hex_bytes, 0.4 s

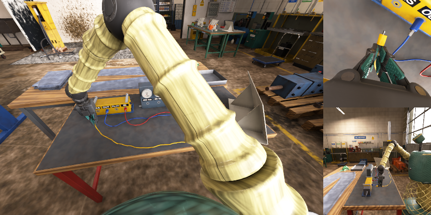R -424 543 510, -2 100 7, 95 0 32, 7. Base. Head -20 41. Camera 617, 0 65 76, 100 0 0

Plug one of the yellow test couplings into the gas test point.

8EB82A8887E680A9E0FFF800800800800800
